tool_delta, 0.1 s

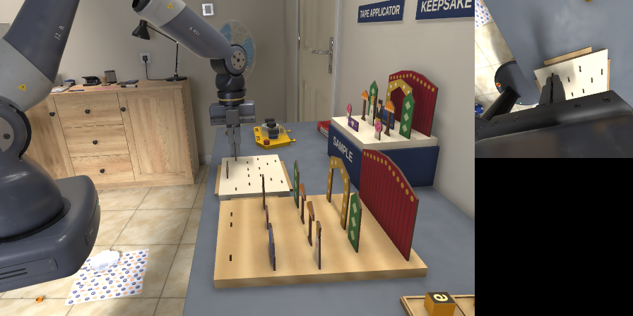R -24 288 779, 0 100 -2, 100 0 1, 2. Base. Camera 336, -2 37 93, 100 7 0

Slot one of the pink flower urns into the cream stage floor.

R500500505500500500498
